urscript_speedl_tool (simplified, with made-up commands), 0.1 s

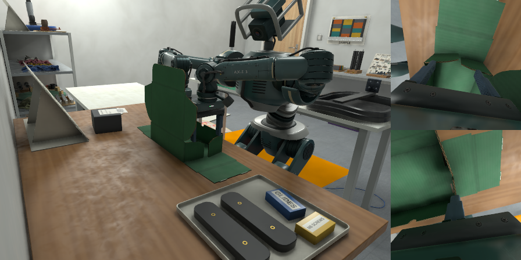R -61 317 1053, -4 100 7, -56 -9 82, 0. L 46 317 831, 2 100 3, -84 3 -54, 92. Base. Camera 399, 1 34 94, 100 -3 0

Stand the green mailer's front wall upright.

right: speedl(in_tool([-0.012, 0.012, -0.019, 0.14, 0.02, 0.00]), a=5)
right: rq_move(254)
left: speedl(in_tool([0.003, 0.002, 0.008, -0.11, 0.07, -0.01]), a=5)
left: rq_move(38)
set_base([0.000, 0.000, 0.00])
